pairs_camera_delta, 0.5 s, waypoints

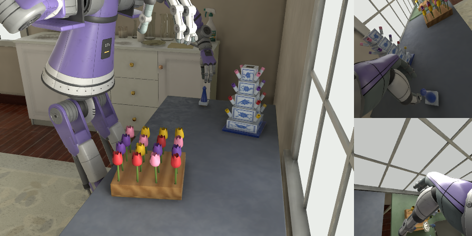R -21 -151 582, -1 92 40, 73 28 -62, 96, tips 15 -12 123, 21 106 124, 4 106 125, -13 107 122. L 138 -193 1630, -1 92 39, -25 -38 89, 42, tips 15 -18 124, 24 -75 125, 6 -76 125, -10 -40 67. Base. Camera 622, 1 -92 -40

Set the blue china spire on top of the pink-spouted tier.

R: position x=+0 y=+0 z=+0 | L: position x=-5 y=+88 z=+43 rotation rx=+0.6 ry=+0.8 rz=+0.3 grip=+1 thumb thumb_x=+0 thumb_y=+0 thumb_z=+0 index index_x=+0 index_y=+0 index_z=-1 middle middle_x=+0 middle_y=+0 middle_z=-1 ring ring_x=+0 ring_y=+0 ring_z=+0 | base forward=+0 left=+0 turn_left=+0.0
